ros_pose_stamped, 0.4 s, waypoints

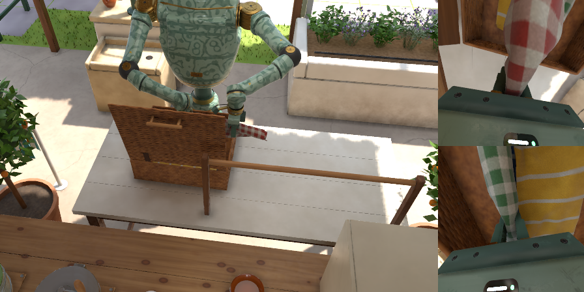R 391 -3 91, -2 6 -100, 100 -1 -2, 18. L 485 226 225, 5 -2 -100, -100 -1 -5, 19. Base. Camera 1728 342 1474, -67 -10 -73, -14 99 0
right_pose: {position: {x: 0.3907, y: -0.0032, z: 0.0913}, orientation: {x: -0.709, y: -0.704, z: -0.014, w: 0.030}}
right_gripper: {position: 0.0181}
left_pose: {position: {x: 0.4855, y: 0.2259, z: 0.2246}, orientation: {x: -0.712, y: 0.702, z: -0.023, w: 0.011}}
left_gripper: {position: 0.0187}
base: {forward: 0.0000, left: 0.0000, turn_left: 0.000}

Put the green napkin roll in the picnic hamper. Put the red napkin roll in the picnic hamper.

right_pose: {position: {x: 0.3879, y: -0.0033, z: 0.0733}, orientation: {x: -0.709, y: -0.704, z: -0.001, w: 0.034}}
right_gripper: {position: 0.0097}
left_pose: {position: {x: 0.4854, y: 0.2260, z: 0.2249}, orientation: {x: -0.712, y: 0.702, z: -0.023, w: 0.011}}
left_gripper: {position: 0.0000}
base: {forward: 0.0000, left: -0.0002, turn_left: 0.000}
